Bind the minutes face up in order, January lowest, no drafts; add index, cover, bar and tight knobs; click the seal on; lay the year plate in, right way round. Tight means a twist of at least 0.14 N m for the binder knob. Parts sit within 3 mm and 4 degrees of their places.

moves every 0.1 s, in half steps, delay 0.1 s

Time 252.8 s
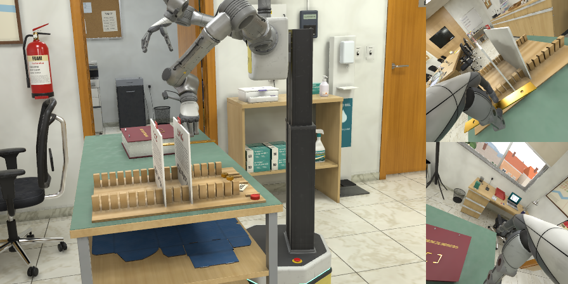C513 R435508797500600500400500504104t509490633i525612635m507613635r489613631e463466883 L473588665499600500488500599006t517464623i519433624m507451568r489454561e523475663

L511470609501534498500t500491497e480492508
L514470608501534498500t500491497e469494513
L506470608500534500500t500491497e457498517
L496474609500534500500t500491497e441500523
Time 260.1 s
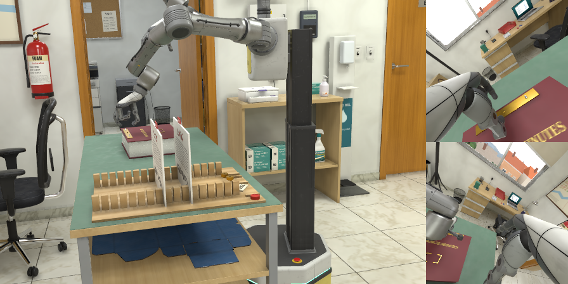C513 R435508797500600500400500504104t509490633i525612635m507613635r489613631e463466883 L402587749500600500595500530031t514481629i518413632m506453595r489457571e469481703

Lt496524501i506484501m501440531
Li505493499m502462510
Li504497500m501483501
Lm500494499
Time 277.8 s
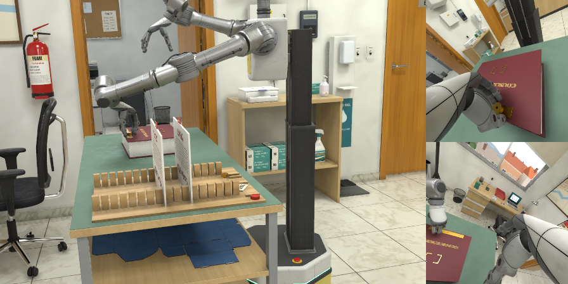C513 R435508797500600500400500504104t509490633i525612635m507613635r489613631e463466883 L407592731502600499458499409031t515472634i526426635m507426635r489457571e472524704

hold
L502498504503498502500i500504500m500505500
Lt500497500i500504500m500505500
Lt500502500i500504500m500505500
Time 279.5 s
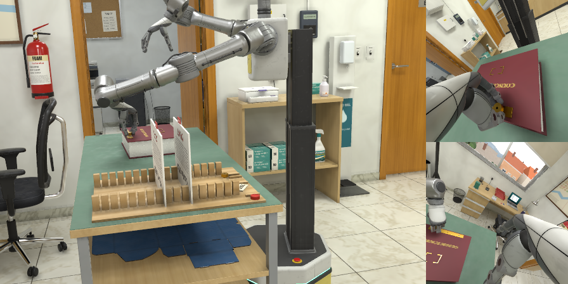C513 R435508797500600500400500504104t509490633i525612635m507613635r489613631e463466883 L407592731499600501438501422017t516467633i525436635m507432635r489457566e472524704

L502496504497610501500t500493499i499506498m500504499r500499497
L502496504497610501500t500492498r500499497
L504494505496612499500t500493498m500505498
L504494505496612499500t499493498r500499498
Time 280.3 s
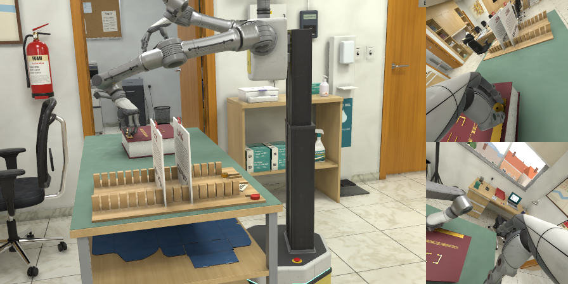C513 R434508797500600500400500504104t509490633i525612635m507613635r489613631e463466883 L406592731500600500427500568016t516467633i526436635m507433634r489454560e460510721

L507496504500610500500t499492498
L507494504500610500500t499492498
L507496504498610499500t499492498m500504499
L507496504500610500500t499492498
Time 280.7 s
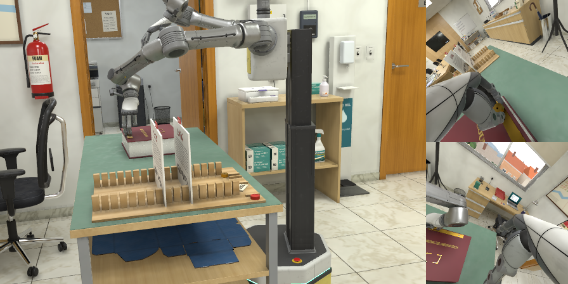C513 R434508797500600500400500504104t509490633i525612635m507613635r489613631e463466883 L406592732500600500499500600016t516467634i526436635m507433634r489454560e463499711

L508496503500610500500t499492498
L508496503500610500500t499492498
L508496503500610500500t499492498
L507496500502610501500t499492498e548468440
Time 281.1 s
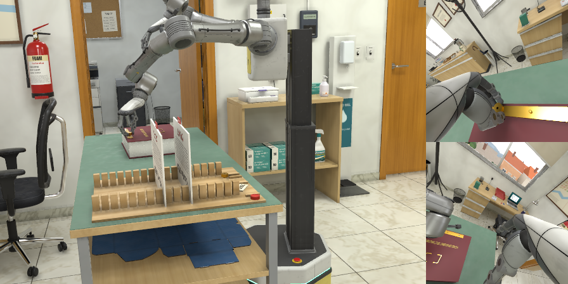C513 R434508797500600500400500504104t509490633i525612635m507613635r489613631e463466883 L406592732500600499573500569016t516467634i526436635m507433635r489454560e470490699

L507496500502610501500t499492498
L507496500503602499500t499494499i499504499m499503499
L507496500502564501500t500498500i500501500m500501500
L506496499503524502500t500501500i500501500m500501500
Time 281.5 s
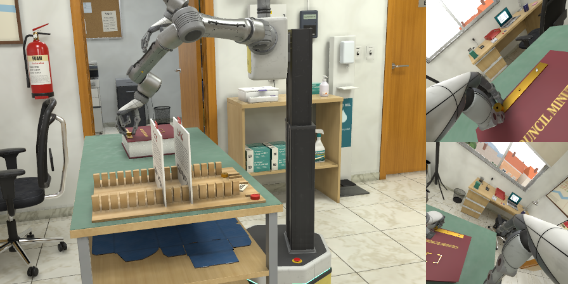C513 R435508797500600500400500504104t509490633i525612635m507613635r489613631e463466883 L407592732501600499600499500017t516467634i526435636m507432635r489454560e480484688

Lt500501500i500500499m501500500
Li500500499m500499499
Lt500501499i499499499
Lt500503500i499498500m500497500
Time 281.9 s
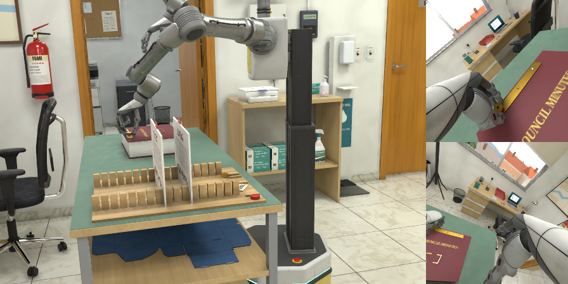C513 R434508797500600500400500504104t509490633i525612635m507613635r489613631e463466883 L407592732500600500600500495020t515469634i526434635m507431635r489454560e481483687

Lt499505500i499494500m500494500r500501503
Li500492500m500496500r500502506
Lt500502500r500503507
Li500497500r500502507
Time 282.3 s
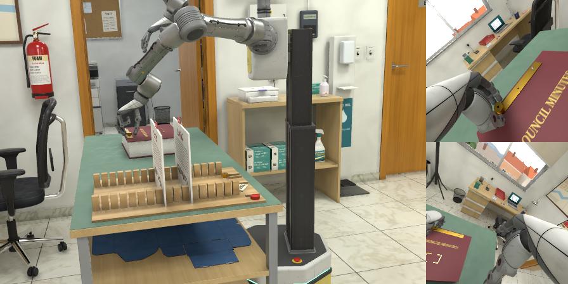C513 R435508797500600500400500504104t509490633i525612635m507613635r489613631e463466883 L407592732500600501600500495031t515473634i525427635m507426635r489455565e481483687

Li500501500
Li500501500r500500503
hold
hold
L502498504498454499500r500500501
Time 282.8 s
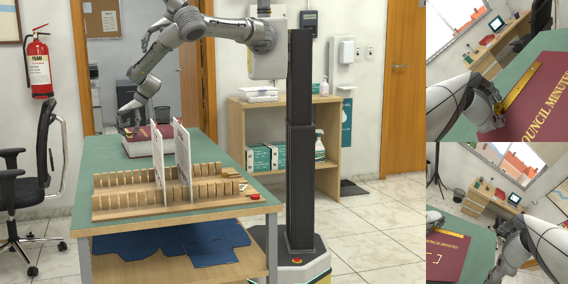C513 R434508797500600500400500504104t509490633i525612635m507613635r489613631e463466883 L407592732500600501600500495031t515473634i525426635m507426635r489457571e481483687

L501498503498408499500e465530534
L501498503499392502500
L499496504497390501500
L502498501497390501500
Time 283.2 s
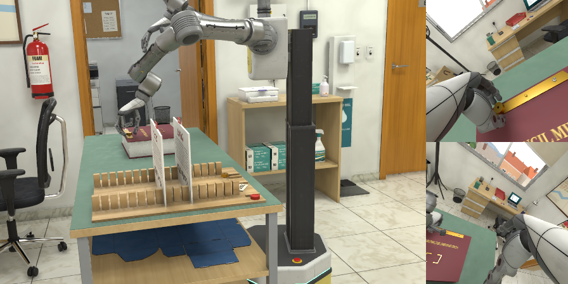C513 R435508797500600500400500504104t509490633i525612635m507613635r489613631e463466883 L407591732500600502589499546031t515473634i525426635m507426635r489457571e476487692

L502498501496390499500
L504500501497390498500e451538576
L503498502498390499500
L502496501498390499500
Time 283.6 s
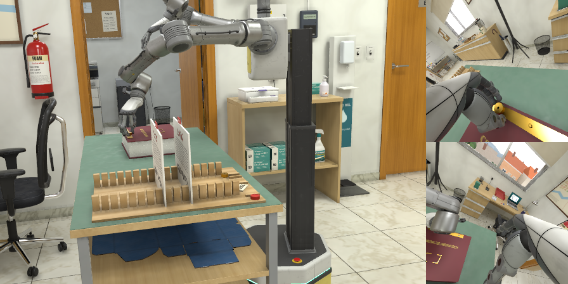C513 R434508797500600500400500504104t509490633i525612635m507613635r489613631e463466883 L407592732500600501526499597031t515473634i525426635m507426635r489457571e466495705

L503498502498390499500
L505500503498392499500
L504498501498392499500
L504498501500392500500
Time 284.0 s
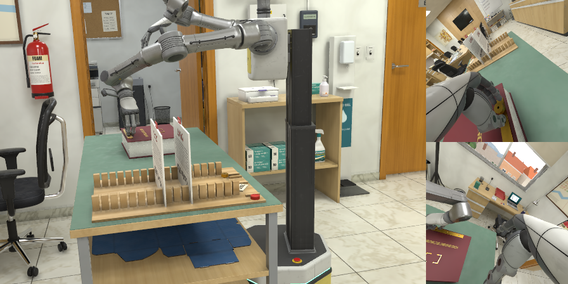C513 R434508797500600500400500504104t509490633i525612635m507613635r489613631e463466883 L406591732500600500446500584031t515473634i525426635m507426635r489457571e461505717

L504500501500392500500
L504498501500392500500
L506498502500392500500
L507498500500394500500
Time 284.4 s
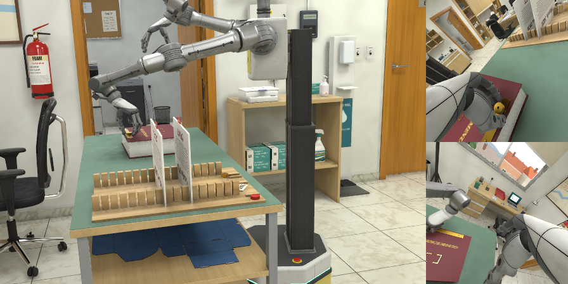C513 R434508797500600500400500504104t509490633i525612635m507613635r489613631e463466883 L406591732500600500402500518031t515473634i525426635m507426635r489457571e460515725

L507500500501394503500
L507500500501392503500
L507498500502392501500
L506496502502392501500
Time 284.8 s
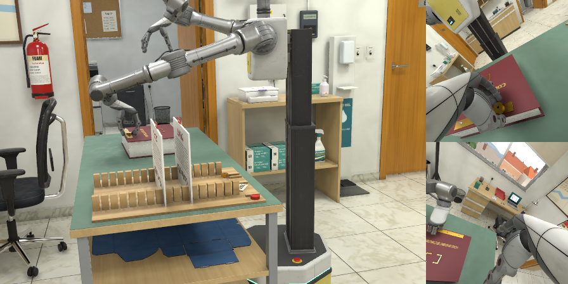C513 R434508797500600500400500504104t509490633i525612635m507613635r489613631e463466883 L406592732500600499420500440031t515473634i525426635m507426635r489457571e465521716

L506494502501398503500i500501500m500501500
L505494503503436502500t500497500i500504500m500504500
hold
Li500504500m500504500
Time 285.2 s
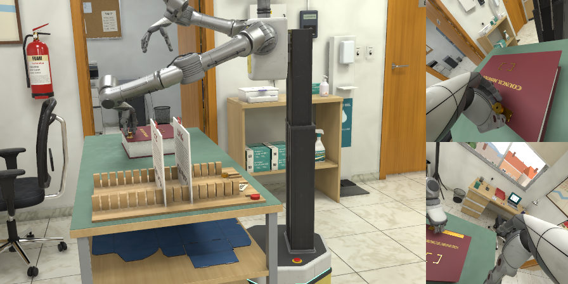C513 R435508797500600500400500504104t509490633i525612635m507613635r489613631e463466883 L407591731501600499475500403029t515472634i526427635m507427635r489457571e478524696

L502498504501500503500t500497500i500504500m500505500
L503496502i500504500
Lt500502500i500504500m500505500
Li500505500m499500500
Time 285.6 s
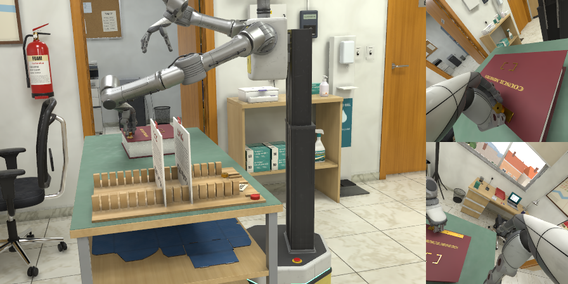C513 R434508797500600500400500504104t509490633i525612635m507613635r489613631e463466883 L407592732500600500476500403021t515470634i526432635m507433635r489457571e479525695

Li500505500
Lt500499500i500501500m500502499
L502498501t500494500i499501499m500504499r500500499
Lt501490498i499503498m500506498r500500497
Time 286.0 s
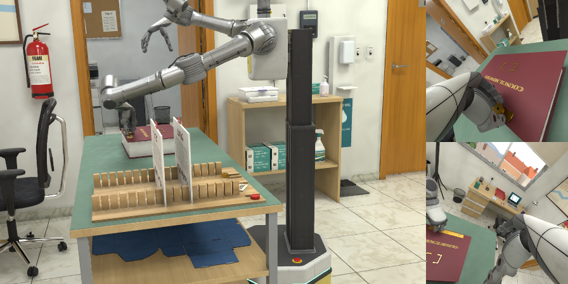C513 R435508797500600500400500504104t509490633i525612635m507613635r489613631e463466883 L407591732500600500476500403021t515472634i526436636m507433635r489457571e479525694

Lt501491498
Lt500493498i499504499r500500497
L503498502500508500500t500492499i499506499m500507498r500500497
L503498502500546500500t500492499r500500497
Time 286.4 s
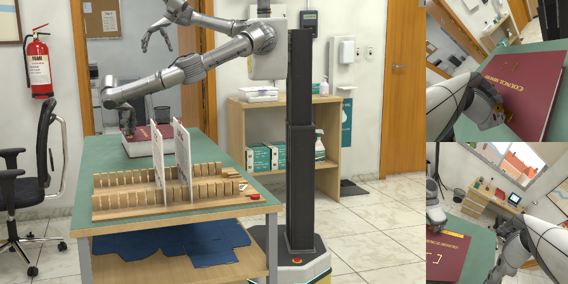C513 R434508797500600500400500504104t509490633i525612635m507613635r489613631e463466883 L407591732500600500476500403018t515468634i526435635m507434635r489457568e479525695

L502498501499586502500t500491498r500499497
L502500501497606501500t500490497r500499497
L502498501496610499500t500490497i499506498r500499497
L503496502497610498500t500491498r500499497
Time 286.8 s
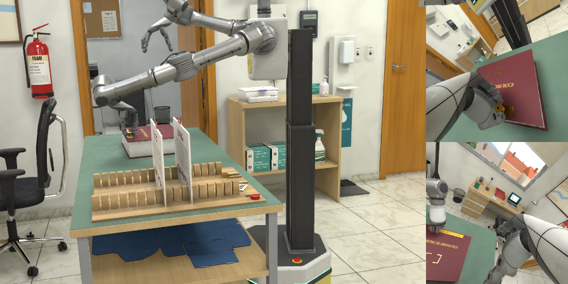C513 R435508797500600500400500504104t509490633i525612635m507613635r489613631e463466883 L407592732499600501430500429016t516468634i526435636m507435635r489456564e468522710

L504496501497610501500t500492498
L504496501497610501500t500492498r500499498
L504496501496610499500t500492498r500499499
L502496501496610499500t500492498r500498499
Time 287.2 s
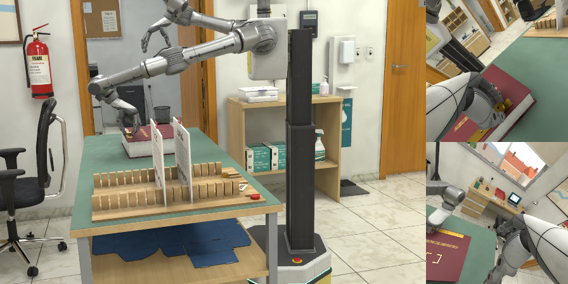C513 R435508797500600500400500504104t509490633i525612635m507613635r489613631e463466883 L407592732500600502400499503016t516467634i526435636m507435635r489455561e460517724

L502496501497610501500t500492498
L502496501499610502500t500492498
L502496501500610500500t500492498
L501496503498608499500t500492498
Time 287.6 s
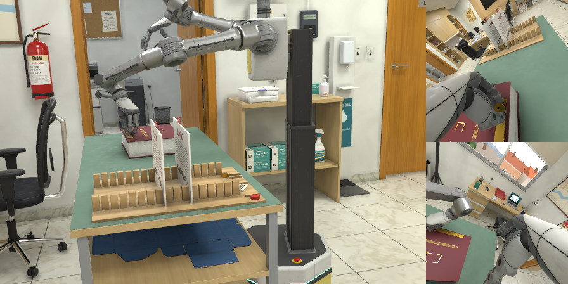C513 R435508797500600500400500504104t509490633i525612635m507613635r489613631e463466883 L407592732500600500434500575016t516468634i526435636m507435635r489453560e461507719

L502496504500608500500t500491498
L502496504500608500500t500491498
L502496504500610500500t500491498
L504496505500608500500t500491498
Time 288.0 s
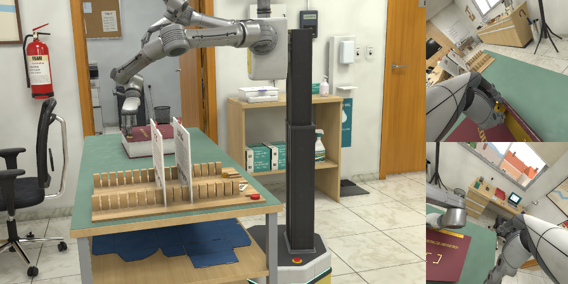C513 R434508797500600500400500504104t509490633i525612635m507613635r489613631e463466883 L406592732500600500510500599016t516468634i526435636m507436635r489453560e464496708

L504496505502608501500t500491498
L504496505502608501500t499491498
L505496503502608501500t499491498
L507498504502608501500t499491497
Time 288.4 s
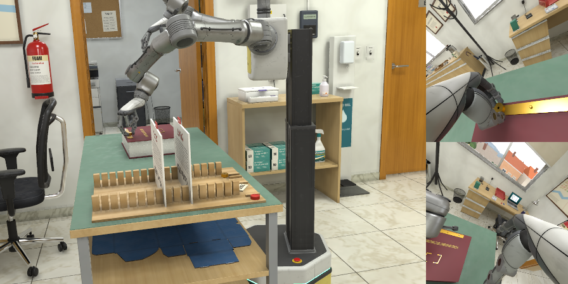C513 R434508797500600500400500504104t509490633i525612635m507613635r489613631e463466883 L406592732500600499580500560016t516468634i526435636m507435635r489453560e473489695

L507498504503600499500t499494498i499505498m500505498e532476466
L505496503503562499500t500498499i500502499m500502499
Lt500501501i500501500m500501500
L505496503502502501500t500501500i500499500m500500499
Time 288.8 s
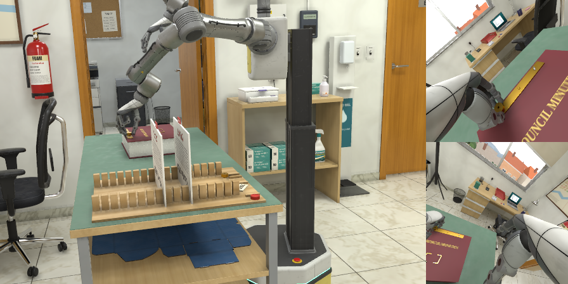C513 R434508797500600500400500504104t509490633i525612635m507613635r489613631e463466883 L406592732500600499600500496017t516467634i526435636m507434636r489453560e481483687

Lt500501500m500499500
Lt500501500i499499500
Lt499504500i499497500m500499499
Lt499506500i499491500m500493499r500502503
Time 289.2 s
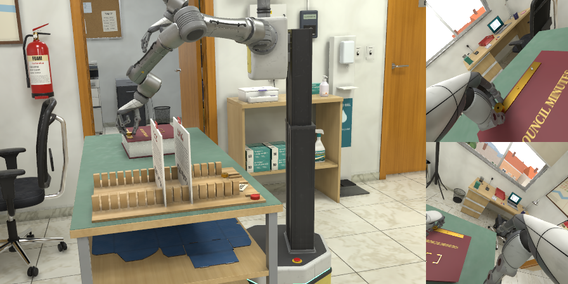C513 R435508797500600500400500504104t509490633i525612635m507613635r489613631e463466883 L407591732499600499600501494020t515469634i526433636m507432636r489453560e481483687

Li500491499m500492499r500503507
Lt500501500i500495499r500503507
Lm500499500r500501506
Li500501500r500500504
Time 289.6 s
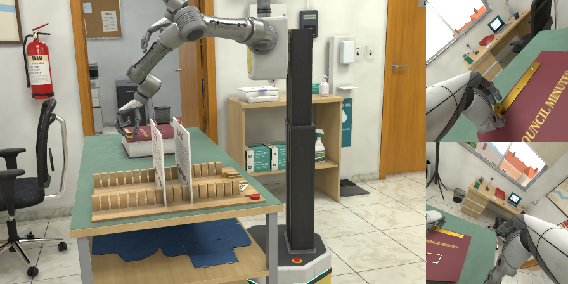C513 R435508797500600500400500504104t509490633i525612635m507613635r489613631e463466883 L407591732500600500600500495034t515474634i526424635m507424635r489456566e481483687

Lm500502500r500500503
hold
Li500501500
L503498502500492500500
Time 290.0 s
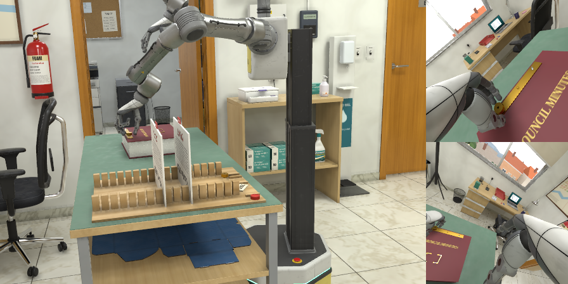C513 R435508797500600500400500504104t509490633i525612635m507613635r489613631e463466883 L407591732500600500600500495031t515473634i526425635m507426635r489456571e481484687

L503500502500454500500
L502500501500414500500r500500501
L499496502500394500500e454526551
L499496504498390499500
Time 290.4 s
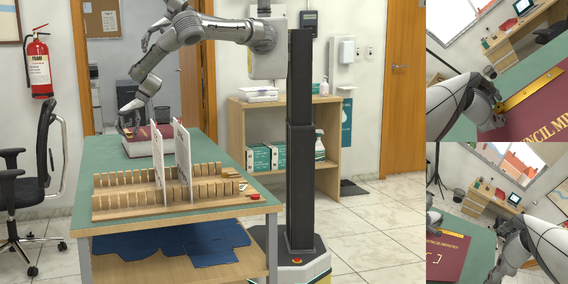C513 R435508797500600500400500504104t509490633i525612635m507613635r489613631e463466883 L407592732500600501593499537031t515473634i526426635m507426635r489456571e479487688

L499496504497390501500
L502498504497390501500
L503498502497390498500
L502498501497390498500
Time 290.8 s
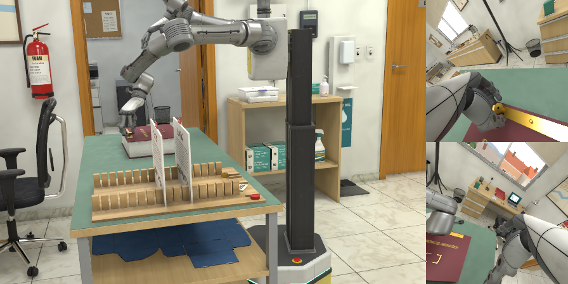C513 R434508797500600500400500504104t509490633i525612635m507613635r489613631e463466883 L406592732499600501536499593031t515473634i526426635m507426635r489456572e469493701

L502498501498390499500
L503498502498390499500
L503498502498390499500
L506498502500390500500
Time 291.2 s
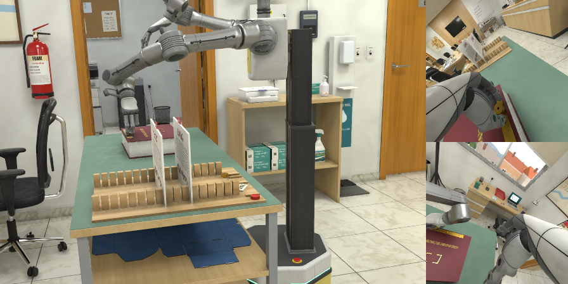C513 R434508797500600500400500504104t509490633i525612635m507613635r489613631e463466883 L406591732500600500456500590031t515473634i526426635m507426635r489456572e462503714

L504498501500392500500
L504498501500392500500
L504498501500392500500
L506498502500394500500
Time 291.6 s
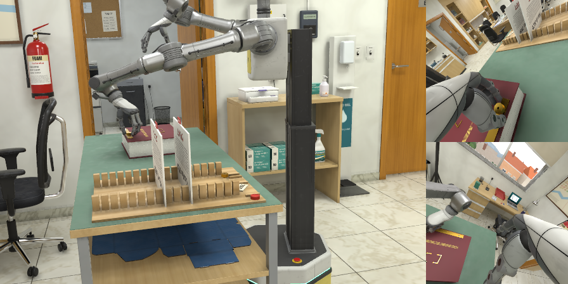C513 R434508797500600500400500504104t509490633i525612635m507613635r489613631e463466883 L406591732500600500404500528031t515473634i526426635m507426635r489456572e460514723

L506500502500394500500
L506500502499392502500
L507498500499392502500
L507496500501392503500
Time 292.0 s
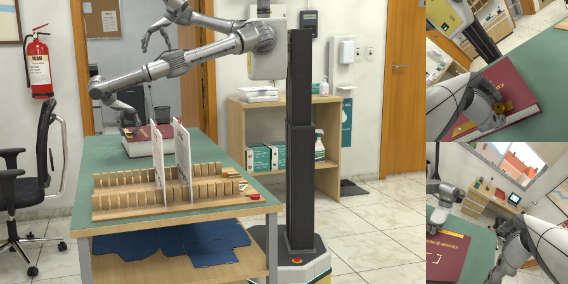C513 R434508798500600500400500504104t509490633i525612635m507613635r489613631e463466883 L406592732501600499414500449031t515473634i526426635m507426635r489456572e462521723

L507496500502392504500
L506494502503400502500t500499500m500501500
L505494503503436502500t501496500i500504500m500504500
Lm500504500
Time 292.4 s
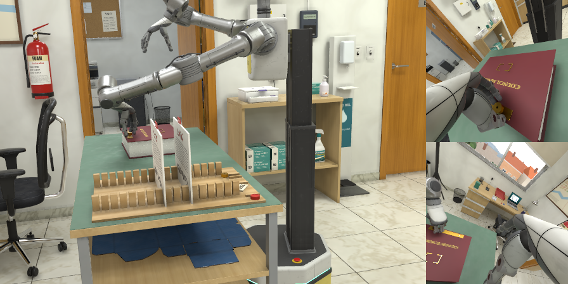C513 R435508797500600500400500504104t509490633i525612635m507613635r489613631e463466883 L407592731502600499472500404030t515473634i526426635m507426635r489456572e476525698

Lt501496500m500505500
L502498504502500501500t501496500i500504500m500505500
Lm500505500
L504496501t500501500i500504500m500502500
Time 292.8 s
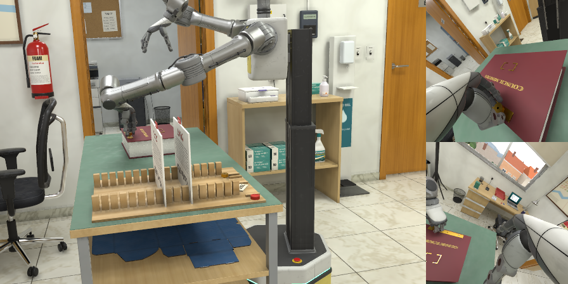C513 R434508798500600500400500504104t509490633i525612635m507613635r489613631e463466883 L407592732501600500476501403020t515468634i526431635m507432635r489456572e479526695

Li500504500m500500499
Lt500502500i500504500m500500499
Li500504500
Lt500498500i499500500m500501500
Lt501493499i499502499m500503499r500500498
